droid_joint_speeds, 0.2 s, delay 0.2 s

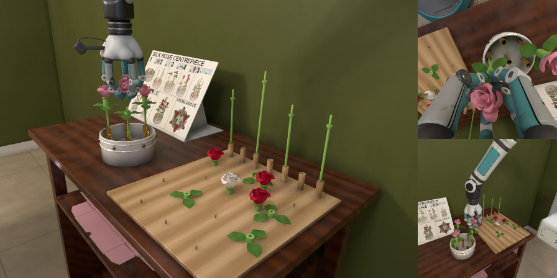R joints -32 43 102 0 35 13, 514 283 216, 0 0 -100, 94 33 0, 12, tips 0 -13 146, 17 -5 147, 6 10 147, -13 12 147, -18 -4 147. Torso joints 839. Base. Camera 135 -471 418, 63 69 -37, 75 -66 3

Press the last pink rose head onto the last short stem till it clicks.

[0.32, 0.18, 0.00, -0.02, -0.17, 0.92, 1.00, 0.000, 0.061, -0.038, -0.074, 0.023, -0.057, -0.049, -0.077, -0.061, 0.044, -0.059, -0.058, 0.079, 0.023, -0.060, 0.000, 0.000, 0.000, 0.00]
